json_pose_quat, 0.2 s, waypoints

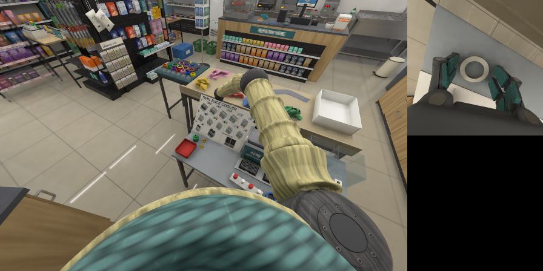R 932 -466 21, -1 0 -100, -66 -75 1, 74. Base. Head -21 50. Camera 123 -29 849, 60 -22 -77, -35 -94 0
{"arm": {"position": [0.932, -0.466, 0.021], "rotation": [0.002, 0.936, -0.353, -0.002], "gripper": 0.074}, "base": [0.000, 0.000, 0.000], "head": [-0.362, 0.880]}

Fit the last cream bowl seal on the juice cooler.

{"arm": {"position": [0.932, -0.466, 0.017], "rotation": [0.002, 0.937, -0.350, 0.002], "gripper": 0.039}, "base": [0.000, 0.000, 0.001], "head": [-0.360, 0.880]}
